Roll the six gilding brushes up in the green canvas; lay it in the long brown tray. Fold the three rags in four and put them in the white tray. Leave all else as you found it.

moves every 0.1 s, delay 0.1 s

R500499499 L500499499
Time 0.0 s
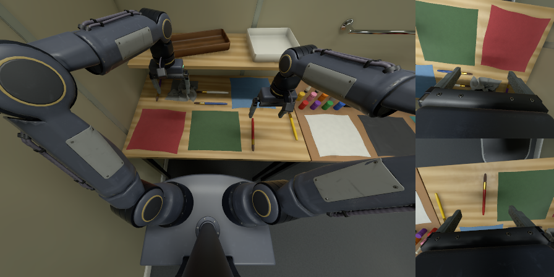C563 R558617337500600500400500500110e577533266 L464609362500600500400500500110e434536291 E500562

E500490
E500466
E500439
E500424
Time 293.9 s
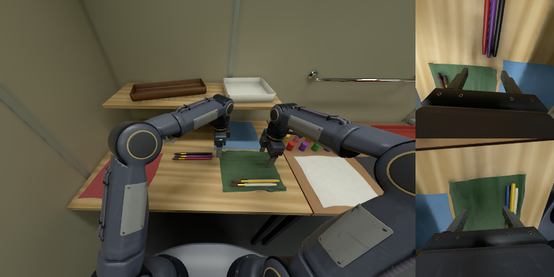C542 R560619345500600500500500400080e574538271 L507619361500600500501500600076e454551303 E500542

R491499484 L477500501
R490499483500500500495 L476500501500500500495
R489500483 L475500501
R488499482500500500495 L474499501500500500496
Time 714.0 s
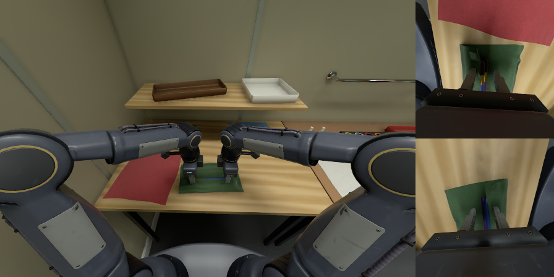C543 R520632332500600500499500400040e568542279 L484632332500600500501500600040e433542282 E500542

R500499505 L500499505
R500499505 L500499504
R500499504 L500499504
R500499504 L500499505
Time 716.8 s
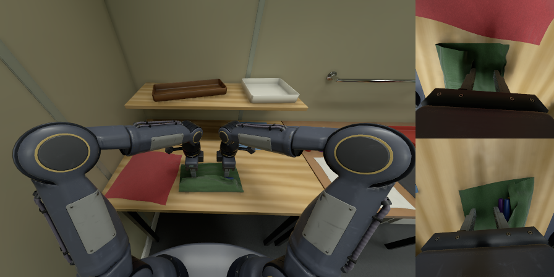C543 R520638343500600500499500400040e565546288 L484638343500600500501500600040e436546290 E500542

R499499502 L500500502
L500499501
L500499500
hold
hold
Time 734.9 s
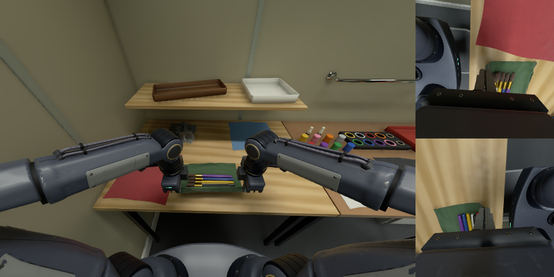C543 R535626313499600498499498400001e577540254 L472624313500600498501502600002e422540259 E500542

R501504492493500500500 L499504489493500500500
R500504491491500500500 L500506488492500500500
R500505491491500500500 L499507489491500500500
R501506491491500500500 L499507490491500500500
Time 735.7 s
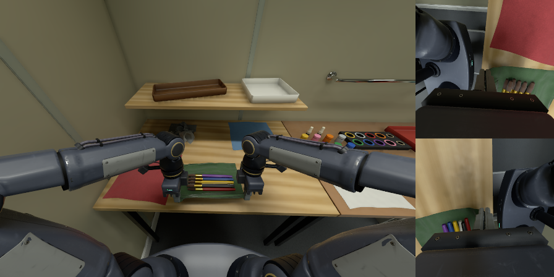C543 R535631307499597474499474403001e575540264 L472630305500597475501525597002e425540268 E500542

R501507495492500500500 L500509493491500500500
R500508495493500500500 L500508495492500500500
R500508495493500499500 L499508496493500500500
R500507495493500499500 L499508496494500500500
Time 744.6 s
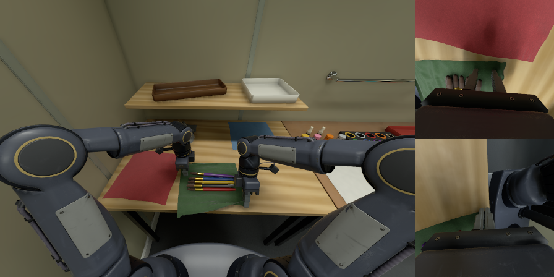C543 R535637304499588453499453412001e573543277 L475638342500600500501500600030e432544286 E500542

L506500497
L507500498
L507499499
L505499499
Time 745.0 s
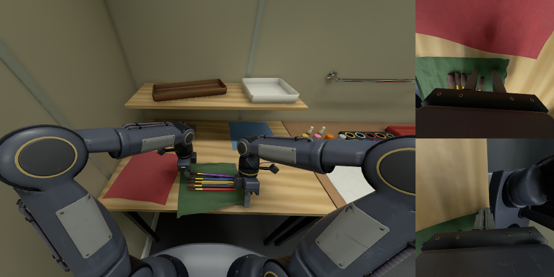C543 R535637304499588453499453412001e573543277 L478638341500600500501500600030e433545287 E500542

L503499500
L501500503
L501500505
L500500506
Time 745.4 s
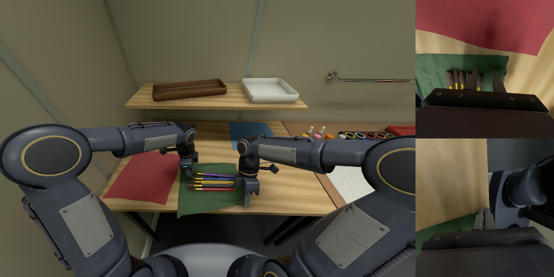C543 R535637304499588453499453412001e573543277 L479638343500600500501500600030e434545288 E500542

L500499506
L500499506
L500499507
L500499506
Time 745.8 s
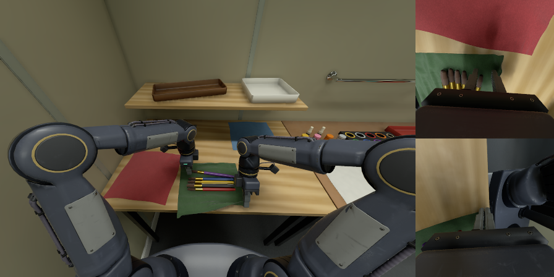C543 R535637304499588453499453412001e573543277 L479638346500600500501500600030e435546290 E500542

L500499504
L500498502
L500496501
L501491500
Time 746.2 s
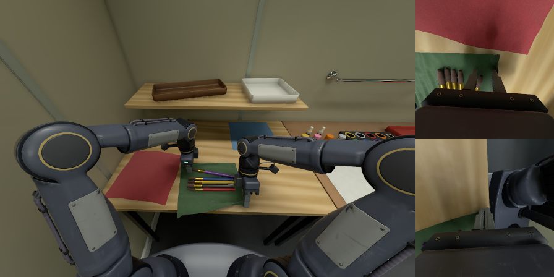C543 R535637304499588453499453412001e573543277 L479638347500600500501500600030e435546291 E500542

L502488499
L503489497
L506491496
L514493494
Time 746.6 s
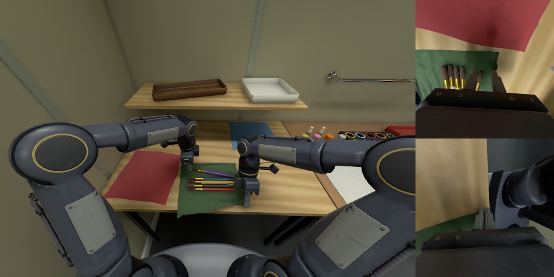C543 R535637304499588453499453412001e573543277 L480633346500600500501500600030e435545289 E500542

L522496492
L527497490
L528498490
L524499491
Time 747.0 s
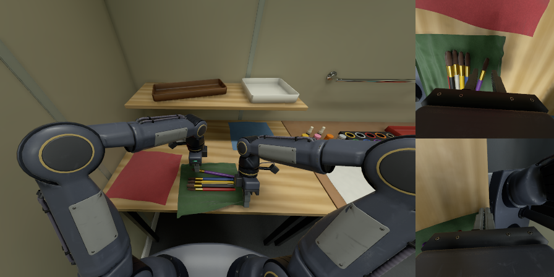C543 R535637304499588453499453412001e573543277 L491632343500600500501500600030e440545290 E500542

L520500493
L515500495
L513501496
L511502497
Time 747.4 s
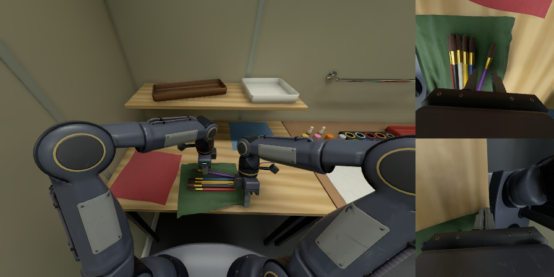C543 R535637304499588453499453412001e573543277 L498632341500600500501500600030e444546292 E500542

L509503497
L505503498
L503503498
L502502499
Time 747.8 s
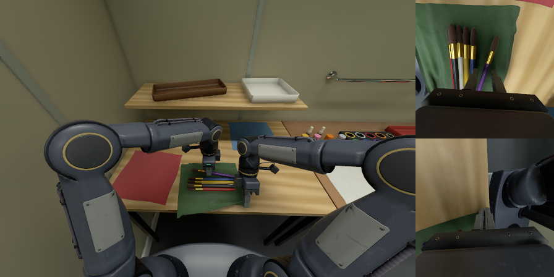C543 R535637304499588453499453412001e573543277 L501634340500600500501500600030e445546293 E500542

hold
hold
L500499499
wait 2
L500500500500503500489
L501501500500506500500
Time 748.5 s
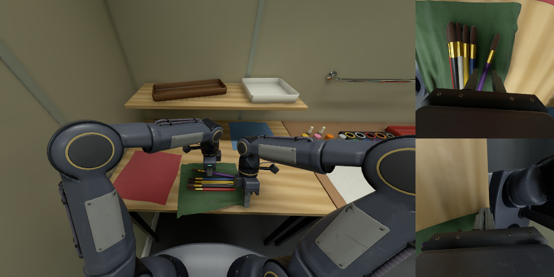C543 R535637304499588453499453412001e573543277 L501634340500600500501500600030e446546293 E500542

L502502500500510500500
L503503501500513500500
L502504501500511500500
L501505500501508500500
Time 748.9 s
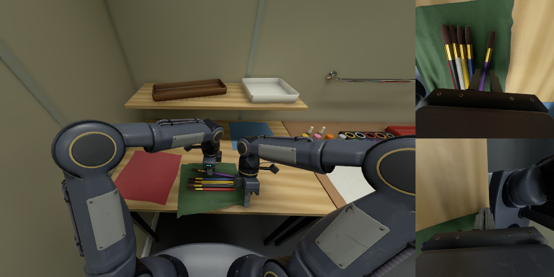C543 R535637304499588453499453412001e573543277 L503635341500600500517500599019e446548295 E500542

L500504499
L500504499500501500500
L500504499
L500503499
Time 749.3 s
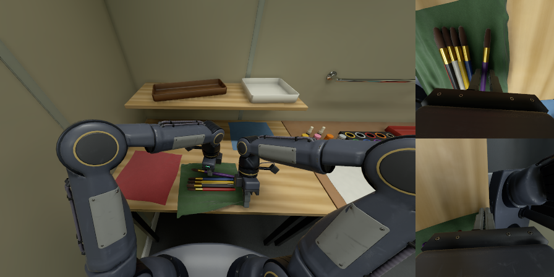C543 R535637304499588453499453412001e573543277 L503638341500600500522500598019e446548296 E500542

L499502499
hold
hold
hold
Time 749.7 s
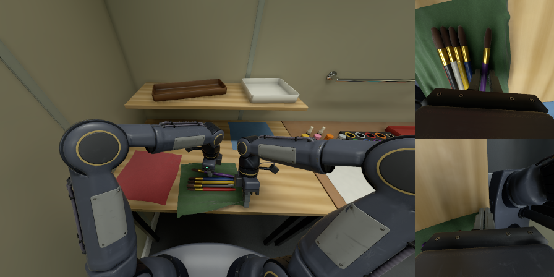C543 R535637304499588453499453412001e573543277 L503639341500600500521500598019e446548296 E500542

L500500499500500500497
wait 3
L500499500500500500497
hold
L499499499500500500497
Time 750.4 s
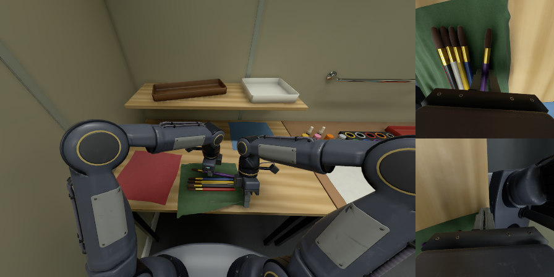C543 R535637304499588453499453412001e573543277 L503639341500600500521500598014e447548296 E500542

hold
hold
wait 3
L500498499501500500496
L500496499
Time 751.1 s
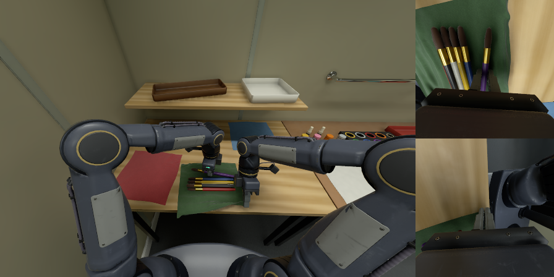C543 R535637304499588453499453412001e573543277 L503639341500600500521500598014e446548296 E500542

L500493499
L500491500
L500491499
L499491498500499500505
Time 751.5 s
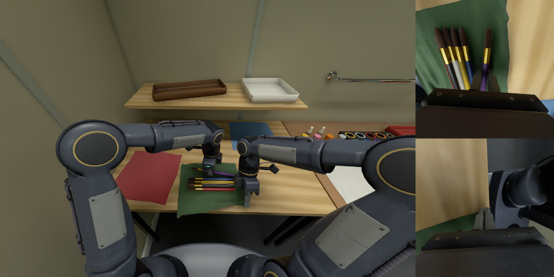C543 R535637304499588453499453412001e573543277 L503636341500600500521500598014e446547295 E500542

L498490495500496500500
L497490491500493500500
L496493488500492500500
L496496486500492500500
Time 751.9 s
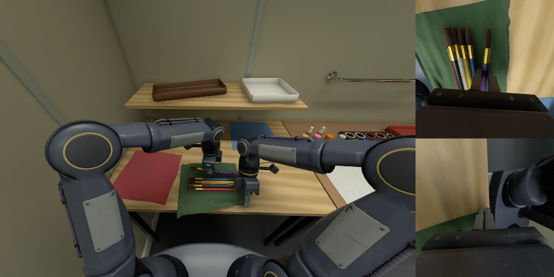C543 R535637303499588453499453412001e573543277 L502632338500600501514500599014e444545291 E500542

L497498486500493500500
L498499485500494500500
L498500488499495500500
L498501491499496500500
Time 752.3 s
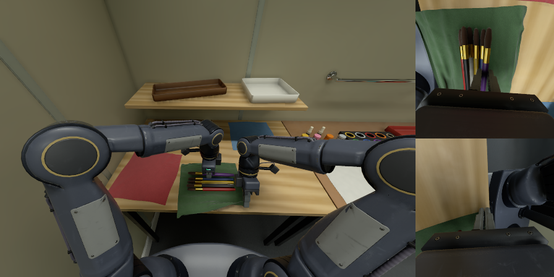C543 R535637304499588453499453412001e573543277 L501631332500600500505500600014e443544288 E500542

L499502494
L500502496
L500503498
L500504498
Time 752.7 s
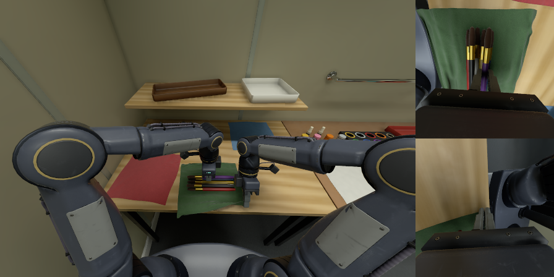C543 R535637304499588453499453412001e573543277 L500632331500600500502501600014e443543287 E500542

L500503499
L500502499
L499502499
hold
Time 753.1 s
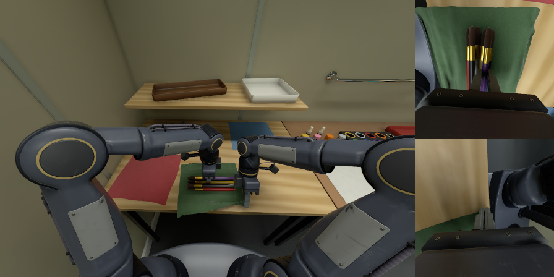C543 R535637304499588453499453412001e573543277 L501634330500600500502500600014e443544288 E500542

hold
L500500499
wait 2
L500500499
L500501499
hold
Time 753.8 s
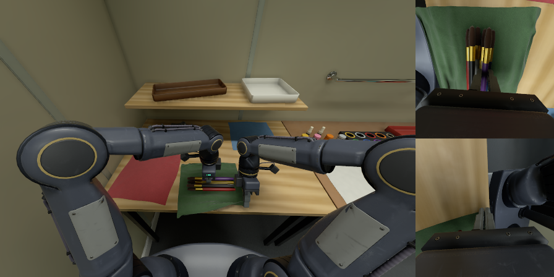C543 R535637304499588453499453412001e573543277 L500635330500600500502501600014e443544288 E500542

L500501500
hold
hold
L499500499
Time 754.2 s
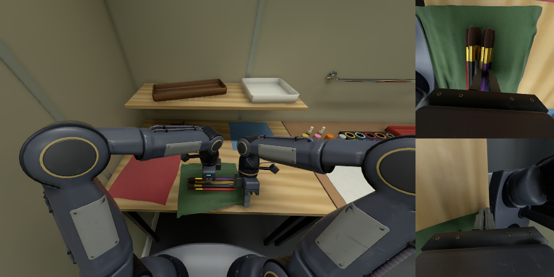C543 R535637304499588453499453412001e573543277 L500635330500600499502501600014e444544288 E500542

hold
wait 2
L500499499501500500510
L500499499501500500505
hold
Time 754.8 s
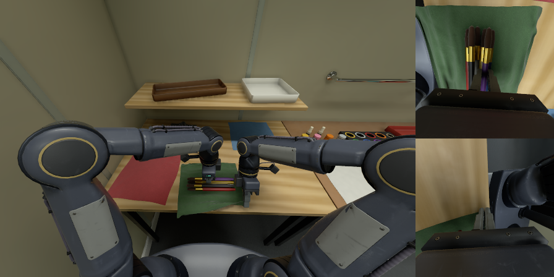C543 R535637304499588453499453412001e573543277 L500635330500600500502500600014e443544288 E500542

hold
hold
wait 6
L500497499
L500495499
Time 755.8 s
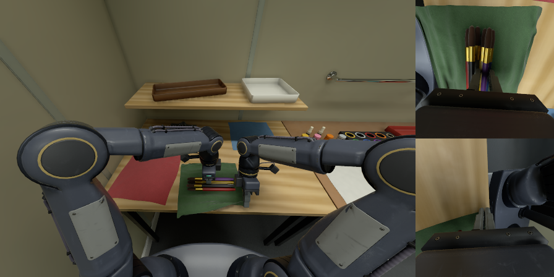C543 R535637304499588453499453412001e573543277 L500635330500600500502500600019e443544288 E500542

L500493499
L500493499
L500492499
L500491498
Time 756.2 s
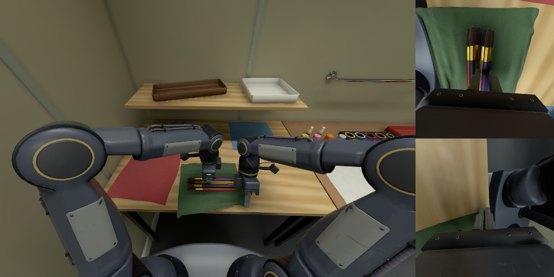C543 R535637304499588453499453412001e573543277 L501633330500600500502500600019e443543287 E500542

L501491495
L501493495
L500496497
hold
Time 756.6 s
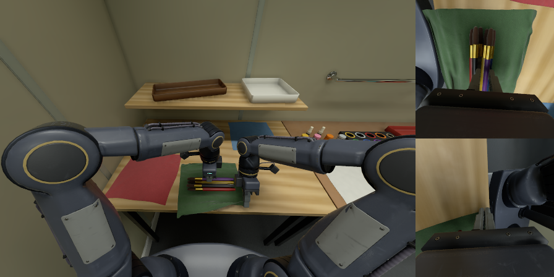C543 R535637304499588453499453412001e573543277 L501630329500600500502500600019e442543285 E500542

hold
L501500496500500500540
L502501493500500500540
L503504492500500500540
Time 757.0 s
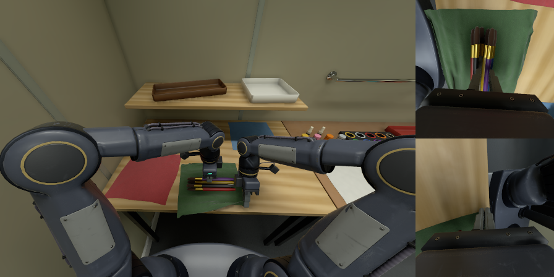C543 R535637304499588453499453412001e573543277 L501630328500600500502500600019e442542285 E500542

L502507494500500500540
L501508497500500500540
L500508499500500499526
L499508499
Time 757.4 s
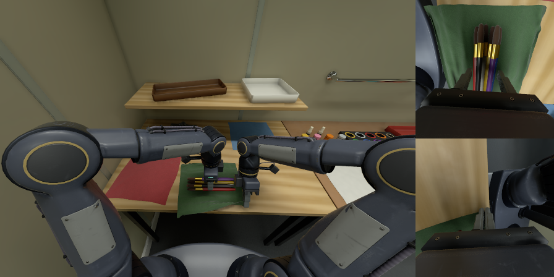C543 R535637304499588453499453412001e573543277 L502633326500600500502500600065e443543286 E500542

L499507499
L500506500
L500506500
L500506499
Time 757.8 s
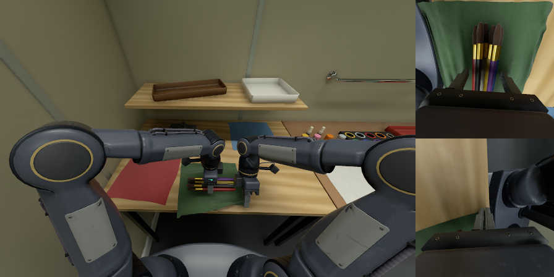C543 R535637304499588453499453412001e573543277 L502636326500600500502500600073e444543287 E500542

L500505499
L499503499
L499502499
hold
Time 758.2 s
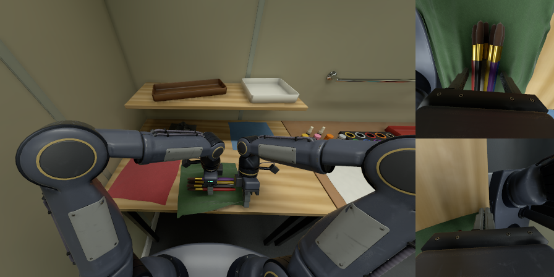C543 R535637304499588453499453412001e573543277 L502638326500600500502500600073e444543287 E500542

L500501499
hold
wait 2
L500499500500500500497
hold
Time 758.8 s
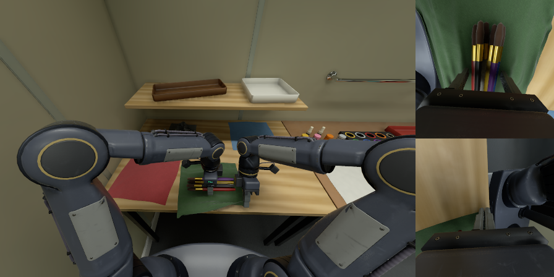C543 R535637304499588453499453412001e573543277 L502638326500600500502500600073e444544288 E500542

hold
hold
hold
L499499499500500500497
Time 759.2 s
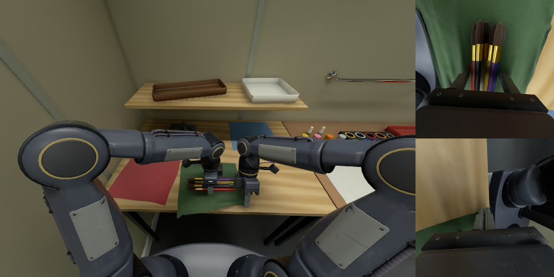C543 R535637304499588453499453412001e573543277 L502638326500600500502500600070e444544288 E500542

hold
L500500499500500500497
L500500499
L500499499500500500497
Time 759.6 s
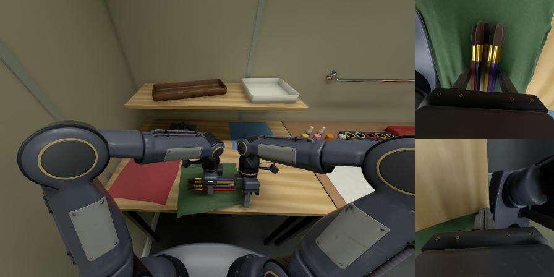C543 R535637304499588453499453412001e573543277 L502638326500600500502500600064e444544288 E500542

hold
L500499499501500500497
hold
L499500499500500500497
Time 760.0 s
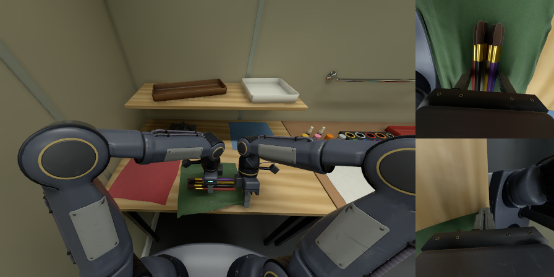C543 R535637304499588453499453412001e573543277 L502638326500600500502500600058e444544288 E500542

hold
hold
L500500499
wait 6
L500499499
hold
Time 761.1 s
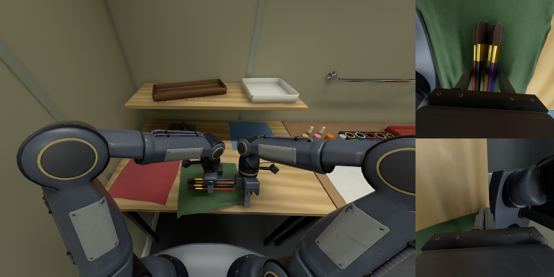C543 R535637304499588453499453412001e573543277 L502638326500600500502500600057e444544288 E500542

L500498499
L499498499500498500500
L499498500500497500500
L500499500500497500500
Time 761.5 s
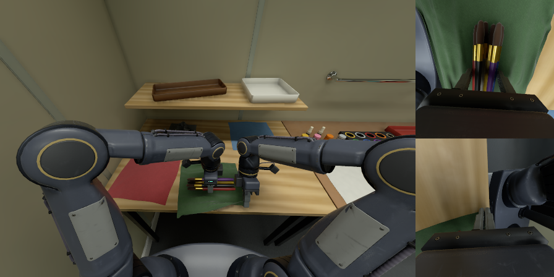C543 R535637304499588453499453412001e573543277 L502638326500600500500500600057e444543287 E500542

L500499499500497500500
L500499499500497500500
L500499499500497500500
L500500499
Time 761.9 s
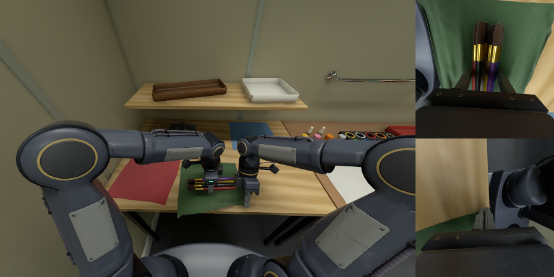C543 R535637304499588453499453412001e573543277 L502638326500600500496500600057e444543287 E500542

hold
L499500499
hold
L500500499
hold
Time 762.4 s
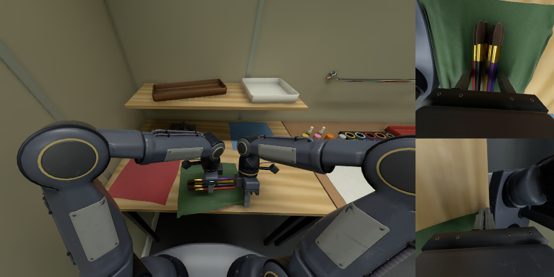C543 R535637304499588453499453412001e573543277 L502638326500600500495500600057e444543287 E500542

hold
L500500499500500500505
hold
hold
